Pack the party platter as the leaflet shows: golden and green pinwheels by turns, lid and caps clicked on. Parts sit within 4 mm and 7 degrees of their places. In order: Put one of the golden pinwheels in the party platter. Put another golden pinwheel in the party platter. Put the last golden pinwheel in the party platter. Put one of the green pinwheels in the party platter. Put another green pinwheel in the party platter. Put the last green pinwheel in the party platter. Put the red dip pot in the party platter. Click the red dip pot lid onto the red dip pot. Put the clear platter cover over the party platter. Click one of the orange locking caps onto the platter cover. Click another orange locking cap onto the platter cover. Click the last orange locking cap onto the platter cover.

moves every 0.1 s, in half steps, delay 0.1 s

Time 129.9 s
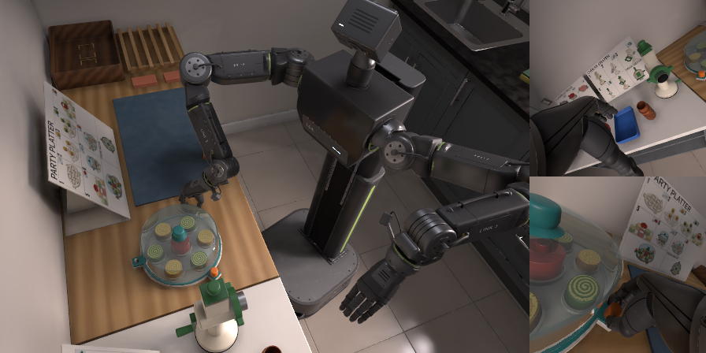C550 R463755423498598483401500512014t513525604i520552605m504551604r491536547l482535543e463670486 L566685328500600500578500562081t513510603i518411604m503410605r489410602l476412586e654641370

hold
R501494504
hold
hold
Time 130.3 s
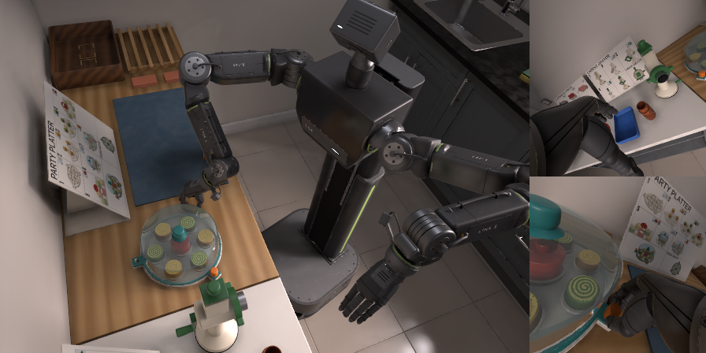C550 R463754423498599483401500512014t513525604i520552605m504551604r491536547l482535543e463669486 L566685328500600500578500563081t513510603i518411604m503410605r489410602l476412586e655642370

hold
R499498503t500509498i499496499m500496499
Rt500499500i500499500m500499500
Ri500501500m500501500
Rt500499500i500502500m500502500
Rt500499500i500503500m500503500
Rt500498500i500503500m500503500
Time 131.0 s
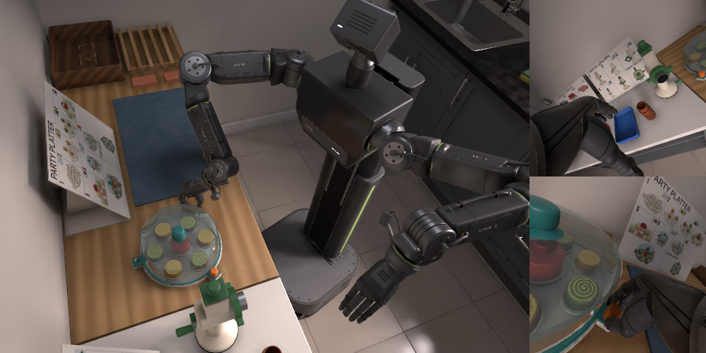C550 R462754423498598483401500512018t513523604i520554606m504553604r491536547l482535543e463669486 L566685328500600500578500562081t513510603i518411604m503410605r489410602l476412586e655642370

Rt500497500i500503500
R501500504
Rt500499500i500502500m501502501r500500501l500499502
Rr500498505l500499505
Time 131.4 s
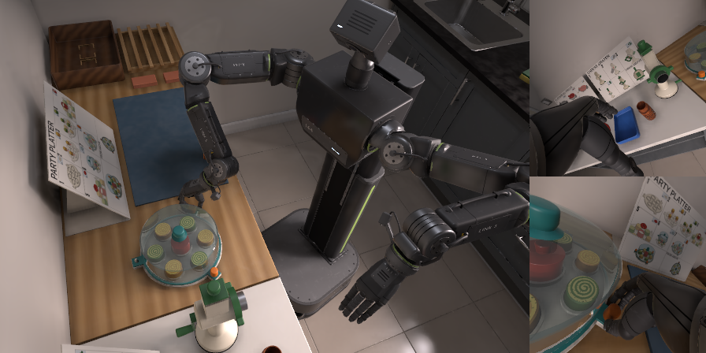C550 R463754423498598483401500512024t512520604i520557606m504556604r491536547l482535543e463669486 L566685328500600500578500562081t513510603i518411604m503410605r489410602l476412586e655642370

Rm501502501r500499504l500499503
R501480502r500499505
R501444502m500501500r500499504l500500501e500462513
R501410502e505422511
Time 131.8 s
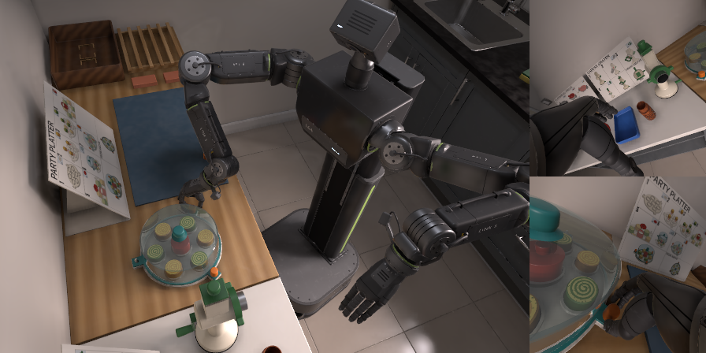C550 R463753423498598483401500512026t512520604i520558606m505558606r491535552l481533546e463669486 L566685328500600500578500562081t513510603i518411604m503410605r489410602l476412586e655642370

R501394504l501500501e511410509
R501390504r500500501l501500501e519398509
R501390502l500500501e523402514
R501410502l500500501e524418509
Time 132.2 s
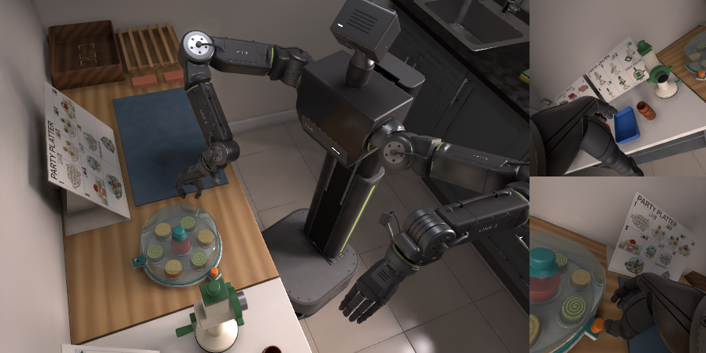C550 R463735423498598482401500512026t512520604i520558606m505558605r491534555l482533548e464655488 L566685328500600500578500562081t513510603i518411604m503410605r489410602l476412586e655641370

R501444502l500500501
hold
Rl501500501
hold
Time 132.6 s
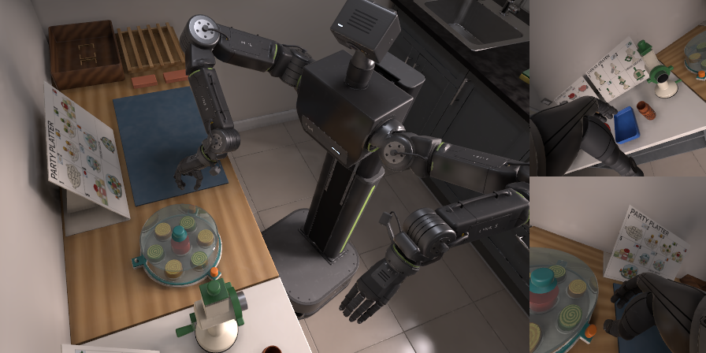C550 R463726423498598483401500512026t512520604i520558606m505558605r491534555l482533549e467644490 L566685328500600500578500562081t513510603i518411604m503410605r489410602l476412586e655641370

hold
B500500504
B500500516
B500500533
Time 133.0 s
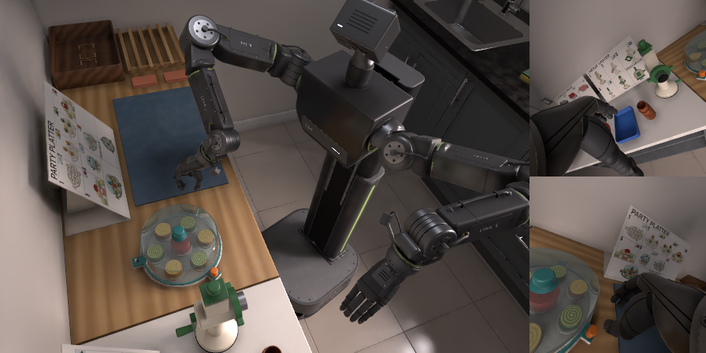C550 R463726422498598483401500511026t512520604i520558606m505558605r491534555l482533549e467644489 L567685328500600500578500563081t513510603i518411604m503410605r489410602l476412586e655641371

B500500549
B500500560
B499500566
B499500566
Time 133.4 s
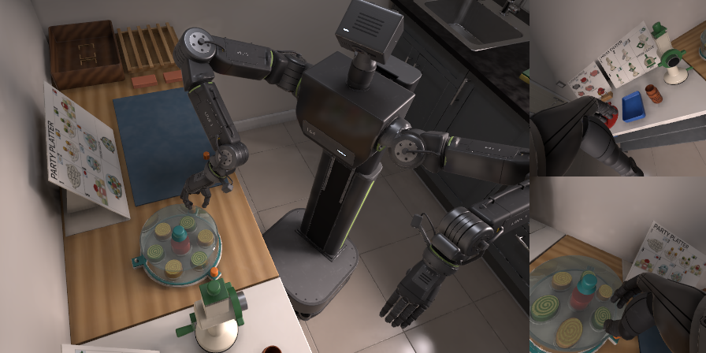C550 R472726404501598483400500496026t512520604i520558606m505558605r491534555l482533549e466644474 L590685327500600500567500574081t513510603i518411604m503410605r489410602l476412586e668641381

B500500561
B500500552
B500500539
B500500522
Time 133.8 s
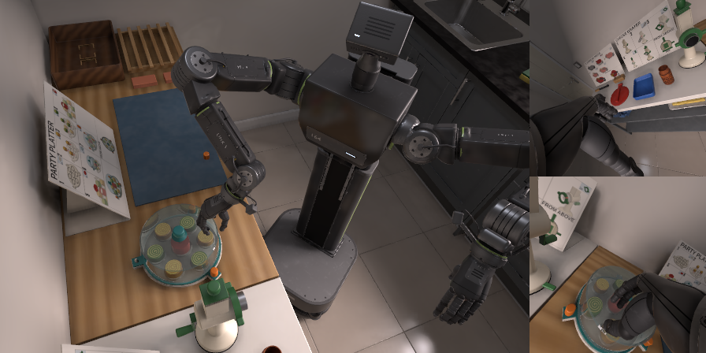C550 R486726386504598483402500479026t512520604i520558606m505558605r491534555l482533549e468644452 L615685330500600500553500585081t513510603i518411604m503410605r489410602l476412586e683641398

hold
hold
hold
hold
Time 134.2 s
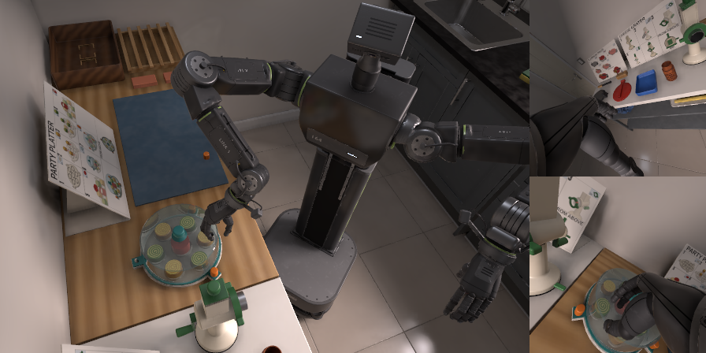C550 R487726383504598483403500477026t512520604i520558606m505558605r491534555l482533549e469644448 L618685331500600500551500586081t513510603i518411604m503410605r489410602l476412586e686641401

hold
R491496513500494500500t500498500i500502500m500503500
R478494524500486500500t500497500i500503500
R466494538500476500500
R457494551500468500500
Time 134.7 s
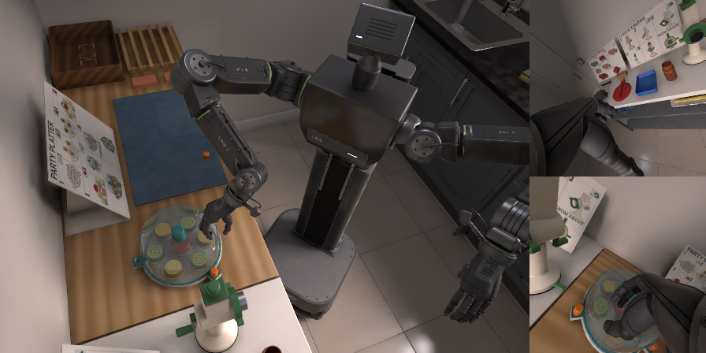C550 R486725385505598483403500474029t512518604i520560606m505560605r491534555l482533549e467644451 L618685331500600500551500586081t513510603i518411604m503410605r489410602l476412586e686641401

R455496564500462500500e452524617
R453496573500458500500e448550644
R453500579500456500500e455570660
R454504581500454500500e470584668
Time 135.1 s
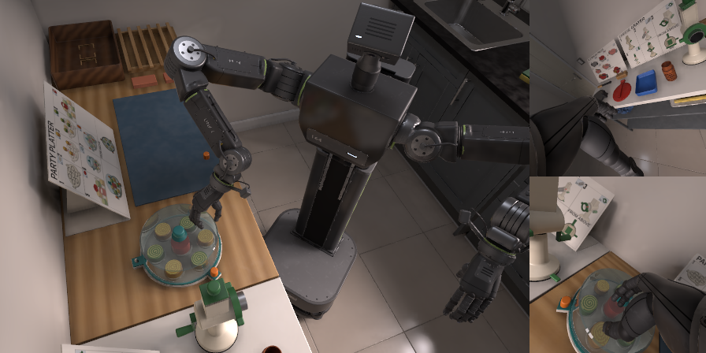C550 R479725394508599485411500454032t512517604i520561606m505561605r491534555l482533549e459647469 L618685331500600500551500586081t513510603i518411604m503410605r489410602l476412586e686641401

R459508584500454500500e491590666
R463508585500454500500e510594662
R466510586498454501500e529590656
R468512587500454500500
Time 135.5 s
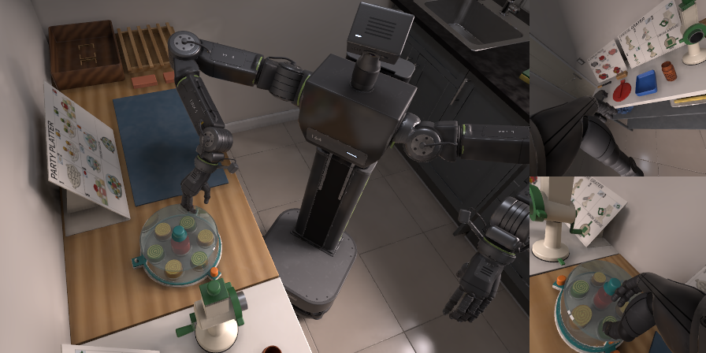C550 R471726408512598488427500431032t512517604i520561606m505561605r491534555l482533549e456662498 L617685331500600500551500586081t513510603i518411604m503410605r489410602l476412586e686641401

R470514587500454500500
R475516587500454500500e559552611 Le499500498
R477516589500454500500
R480518592501454502500
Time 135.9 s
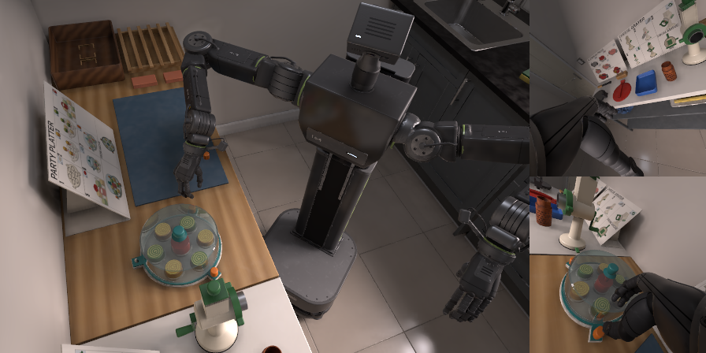C550 R466728423516598491449500414032t512517604i520561606m505561605r491534555l482533549e464676522 L618685331500600500551500586081t513510603i518411604m503410605r489410602l476412586e686641401

R484518591501452502500
R488520590500452500500
R492522590500452500500e556524554
R495522592500452500500
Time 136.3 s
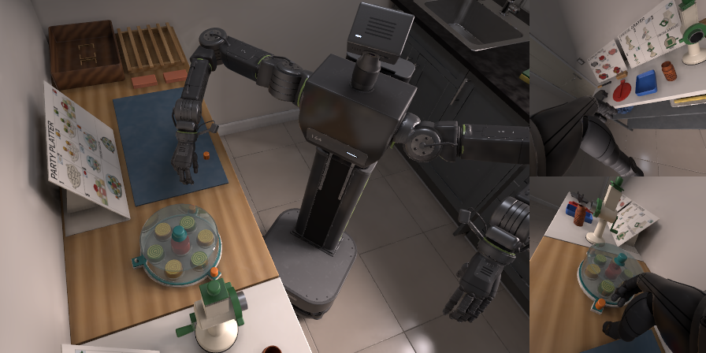C550 R463731439517598495474500403032t512517604i520561606m505561605r491534555l482533549e475680536 L618685331500600500551500586081t513510603i518411604m503410605r489410602l476412586e686642401

R499524590500452500500
R503526591500452500500
R507530590502452499500
R513530590502452499500e537514524
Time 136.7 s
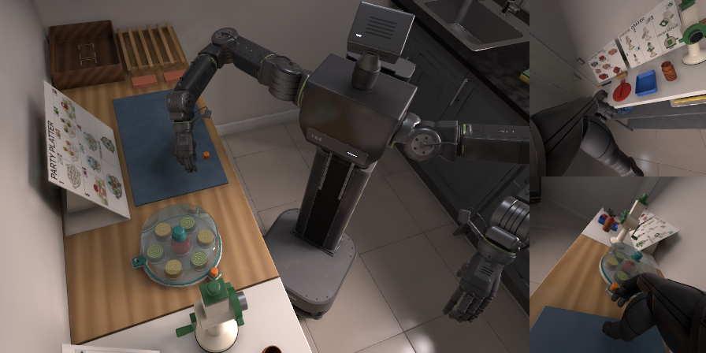C550 R462736455517599499502499400032t512517604i520561606m505561605r491534555l482533549e484683544 L618685331500600500551500586081t513510603i518411604m503410605r489410602l476412586e686641401

R517532589502452499500e533514519
R521534588502452499500e526500517
R523532581502456499500e517476516
R522532573502460499500e505458511
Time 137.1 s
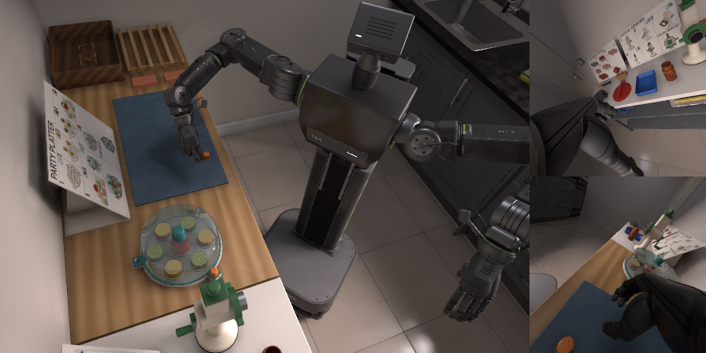C550 R464741470516599504529499404032t512517604i520561606m505561605r491534555l482533549e490685548 L618685331500600500551500586081t513510603i518411604m503410605r489410602l476412586e686641401

R522528558504466499500e497458505
R518524545504474499500e494462502
R513514527502484499500e496478499
Re498486501
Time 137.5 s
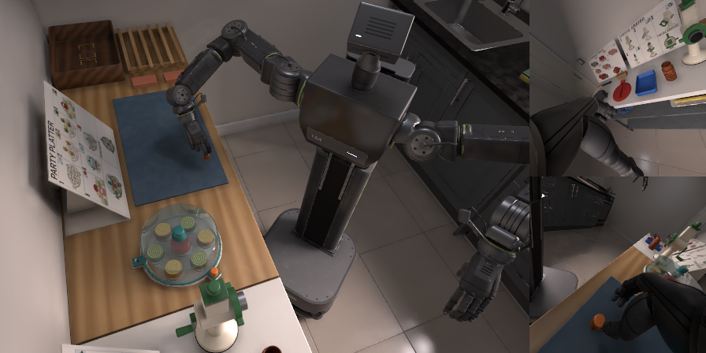C550 R467746481515599508548500412032t512517604i520561606m505561605r491534555l482533549e491679550 L618685331500600500551500586081t513510603i518411604m503410605r489410602l476412586e686641401

R504502505
hold
hold
hold
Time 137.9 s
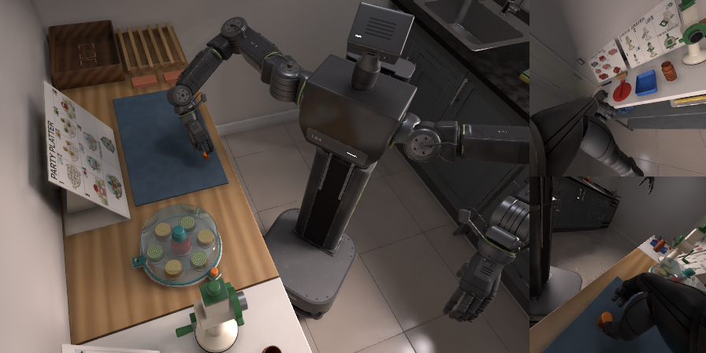C550 R468747483515598509551500414032t512517604i520561606m505561605r491534555l482533549e491677550 L618685331500600500551500586081t513510603i518411604m503410605r489410602l476412586e686642401

hold
hold
R501500497
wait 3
R500514500
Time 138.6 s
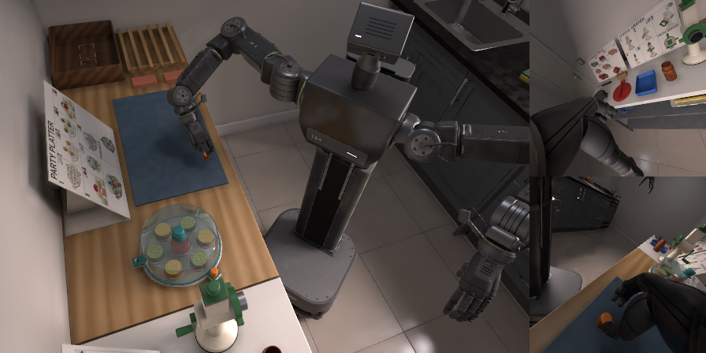C550 R468747483515598509551500414032t512517604i520561606m505561605r491534555l482533549e491677550 L618685331500600500551500586081t513510603i518411604m503410605r489410602l476412586e686642401

R498528501
R498538501
R498538501t500504500i500496500m500497500
R500534500t500506500i500494500m500495500
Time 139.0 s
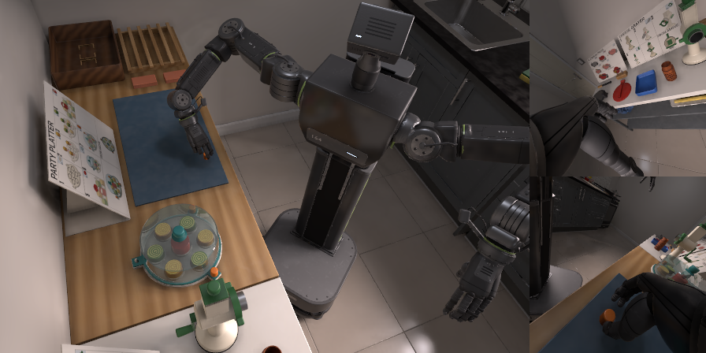C550 R468752483515598509551500414032t512517604i520561606m505561605r491534555l482533549e489678549 L618685331500600500551500586081t513510603i518411604m503410605r489410602l476412586e686642401

R501526502i500493500m500495500
R501514502t500505500i500493500m500495500
Rt500504500i500493500m500495500
Rt500504500i500493500m500494500
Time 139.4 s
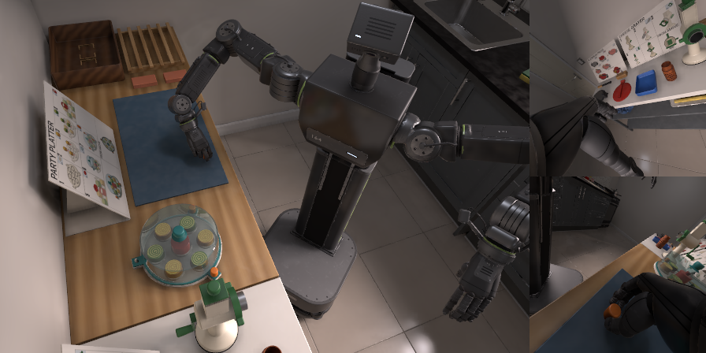C550 R468756483515598509551500414018t512523605i521553606m505555606r491534555l482533549e487678547 L617685331500600500551500586081t513510603i518411604m503410605r489410602l476412586e686642401

R502500499t500501499i499497499m500499499
Rt501507498i499496498m500498498
Rt501512497i498495498m500497498r500500498l500500498
Rt501514496i499494498m500495498
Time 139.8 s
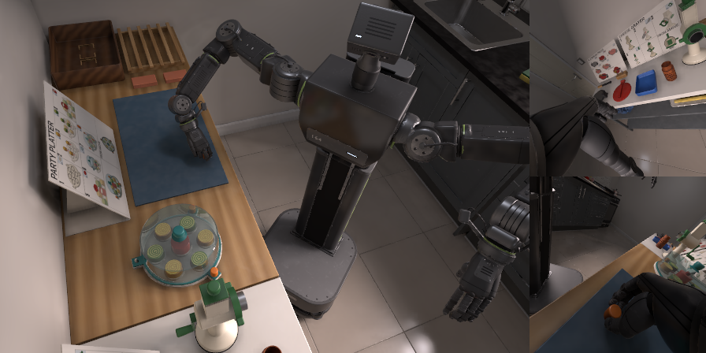C550 R468756483515598509551500414016t512523604i520551606m505553605r491534555l482533549e487678547 L618685331500600500551500586081t513510603i518411604m503410605r489410602l476412586e686642401

R500496500r500500497
R497480499i499492497l501500498
R493460492r500500498
R479448471500504500500i498493498r500500498l500500498
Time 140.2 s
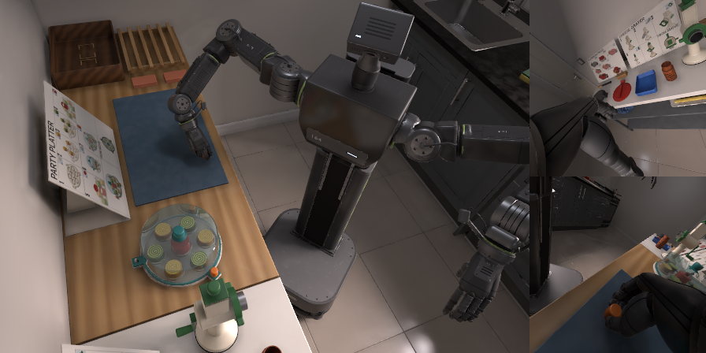C550 R467754482515598509551500414015t512525604i521551606m505553605r491534552l482533547e488678547 L617685331500600500551500586081t513510603i518411604m503410605r489410602l476412586e686642401

R463448449500510500500
R446454420500514500500t502512497r500500498l500500498
R436460400500516500500e433500445
R434462387500518500500r500501498l500501498e424500431
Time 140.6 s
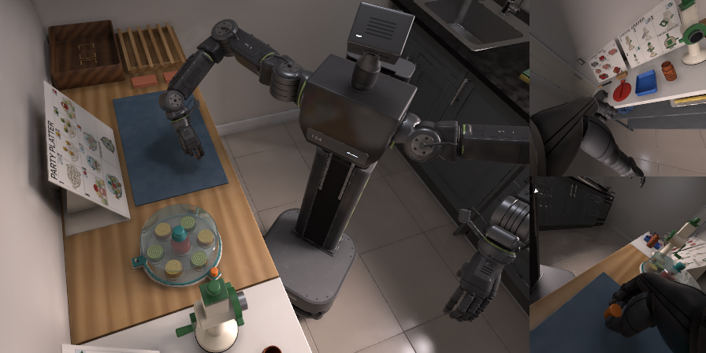C550 R461746473516598508546500411015t512525604i520551606m505553605r492534550l482533544e483677544 L618685332500600500551500586081t513510603i518411604m503410605r489410602l476412586e686642401

R434462382500520500500
R438464381501520502500
R441464378499520503500
R447464376499520503500r500501499l500501500
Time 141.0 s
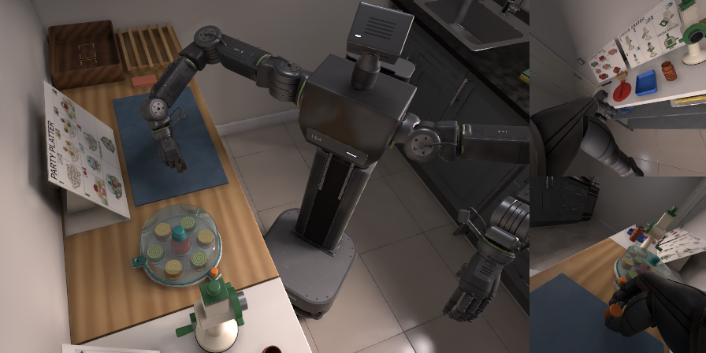C550 R450740452517598507536501407015t513525604i520551606m505553605r492534548l482534543e470676531 L617685331500600500551500586081t513510603i518411604m503410605r489410602l476412586e686641401

R449462375498520501500
R453464374498520501500
R455466374499520503500
R458472371499520503500e464480390
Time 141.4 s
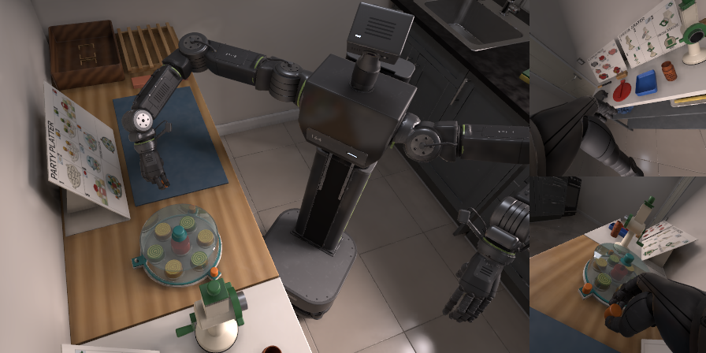C550 R441734430518598505525500403015t513525604i520551606m505553605r492535548l481535543e460673515 L617685331500600500551500586081t513510603i518411604m503410605r489410602l476412586e686641401

R459480368499520503500e470480382
R463488367499520503500e476484374
R465494366499520503500e485492371
R467498366499522503500e495498368
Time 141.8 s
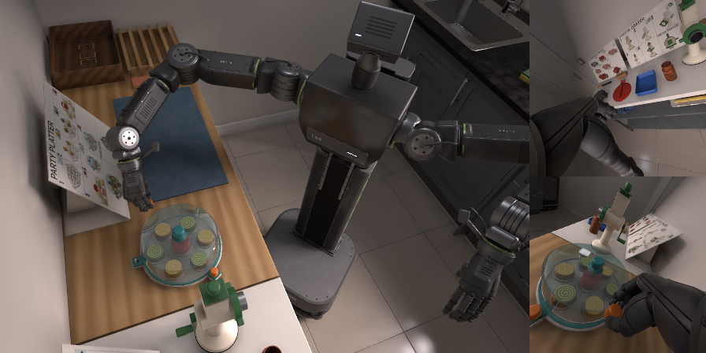C550 R434730407518598503514501401015t513525604i520551606m505553605r492535548l481535543e455670494 L617685331500600500551500586081t513510603i518411604m503410605r489410602l476412586e686641401

R469504367499520503500e506504364
R476526380499520503500
R481550397499516503500
R487574431499512503500
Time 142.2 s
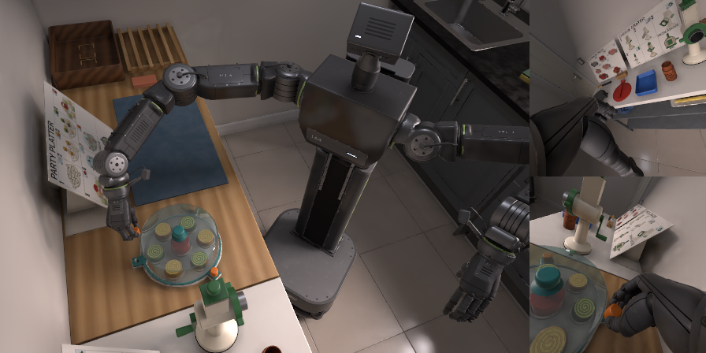C550 R429733384519598501502501400015t513525604i520551606m505553605r492535548l481535543e455671471 L617685331500600500551500586081t513510603i518411604m503410605r489410602l476412586e686641401

R492582461
R497574482
R498558494
R500536500499502503500
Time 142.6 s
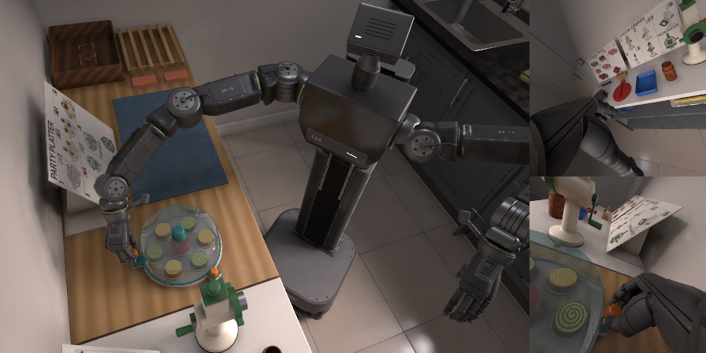C550 R428746377519598500499501400015t513525604i520551606m505553605r492535548l481535543e459680458 L617685331500600500551500586081t513510603i518411604m503410605r489410602l476412586e686641401

Rt500512497r500501499
hold
hold
hold
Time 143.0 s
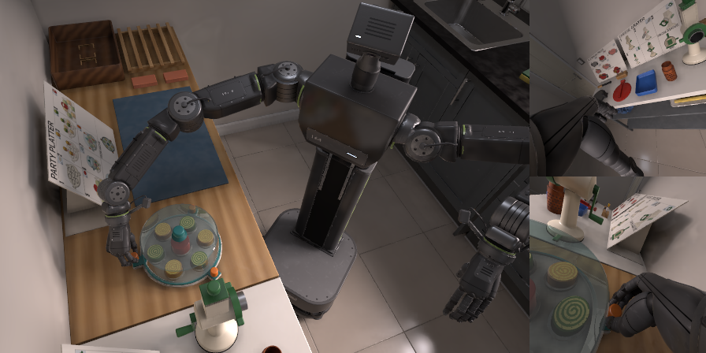C550 R428749376518598500498500400015t512525604i520551606m505553605r492536547l481535543e460683456 L618685331500600500551500586081t513510603i518411604m503410605r489410602l476412586e686641401

hold
hold
R501498504
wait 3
R503502503
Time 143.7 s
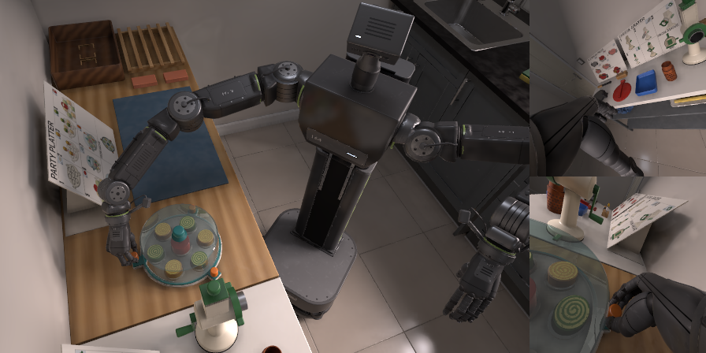C550 R428749377518598500498500400015t512525604i520551606m505553605r492536547l481535543e460683457 L618685331500600500551500586081t513510603i518411604m503410605r489410602l476412586e686641401

R503508503
R503514503
R503518503
R501518504
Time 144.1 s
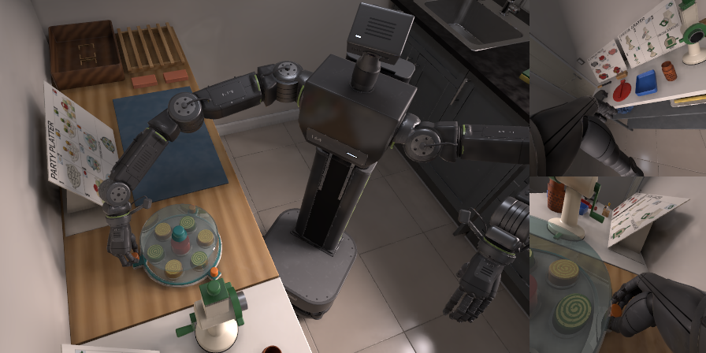C550 R428751377518598500498500400015t512525604i520551606m505553605r492536547l481535543e460683457 L618685331500600500551500586081t513510603i518411604m503410605r489410602l476412586e686641401

R501514504
hold
hold
R501500502t502512497m500495499
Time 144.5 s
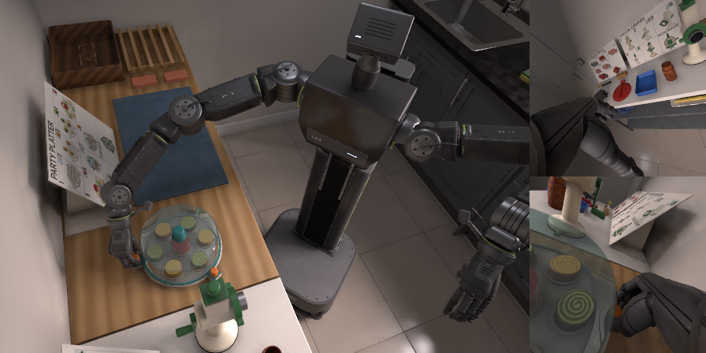C550 R428753377518598500498500400015t512525604i520551606m505553605r492536547l481535543e460685456 L617685331500600500551500586081t513510603i518411604m503410605r489410602l476412586e686641401

hold
hold
R503504501t502514496i499491497m500494498
R503508501t503519494i498489496m500492497
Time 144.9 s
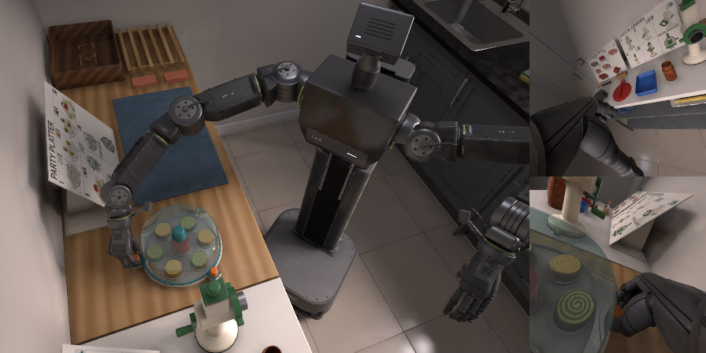C550 R428753377518598500498500400015t512525604i520551606m505553606r492536547l481535543e461685456 L617685331500600500551500586081t513510603i518411604m503410605r489410602l476412586e686641401

R503512501t503519493
R501512504t503520493i498489496m500491497
hold
hold
